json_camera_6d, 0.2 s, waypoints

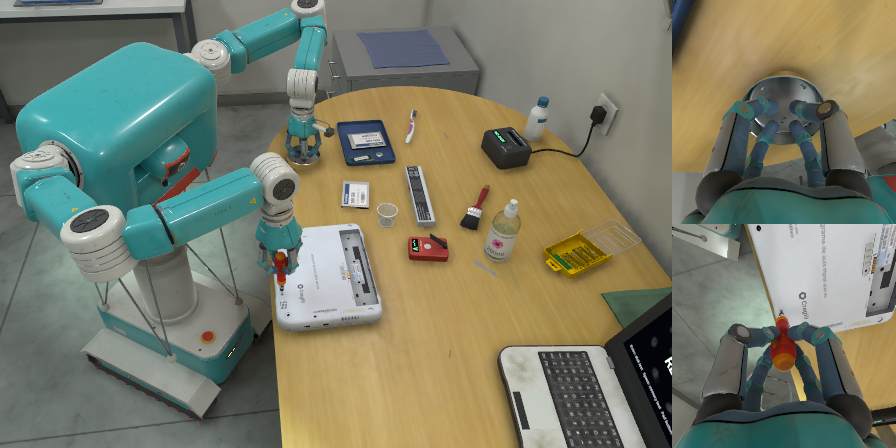R -106 79 1063, -1 73 68, 64 53 -55, 17, tips 0 -15 121, 14 0 122, 0 14 122, -16 0 122. L -90 -194 1492, -3 72 70, 16 69 -71, 22, tips 0 17 123, 18 0 123, 0 -18 123, -18 0 123. Base. Camera 1674, 3 -72 -69
{"right": {"position": [-0.106, 0.079, 1.063], "rotation": [0.764, -0.435, 0.476, 0.645, 0.527, -0.553], "gripper": 0.017, "thumb": [0.000, -0.015, 0.121], "index": [0.014, 0.000, 0.122], "middle": [0.000, 0.014, 0.122], "ring": [-0.016, 0.000, 0.122]}, "left": {"position": [-0.090, -0.194, 1.492], "rotation": [0.987, -0.086, 0.135, 0.157, 0.691, -0.706], "gripper": 0.022, "thumb": [0.000, 0.017, 0.123], "index": [0.018, 0.000, 0.123], "middle": [0.000, -0.018, 0.123], "ring": [-0.018, 0.000, 0.123]}, "base": [0.000, 0.000, 0.000]}

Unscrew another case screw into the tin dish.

{"right": {"position": [-0.107, 0.081, 1.065], "rotation": [0.340, -0.649, 0.681, 0.940, 0.239, -0.241], "gripper": 0.002, "thumb": [0.000, 0.014, 0.098], "index": [-0.025, 0.007, 0.086], "middle": [0.005, -0.026, 0.085], "ring": [0.023, 0.007, 0.088]}, "left": {"position": [-0.090, -0.194, 1.491], "rotation": [0.987, -0.087, 0.134, 0.157, 0.691, -0.706], "gripper": 0.022, "thumb": [0.000, 0.018, 0.123], "index": [0.018, 0.000, 0.124], "middle": [0.000, -0.018, 0.123], "ring": [-0.018, 0.000, 0.123]}, "base": [0.000, 0.000, 0.000]}
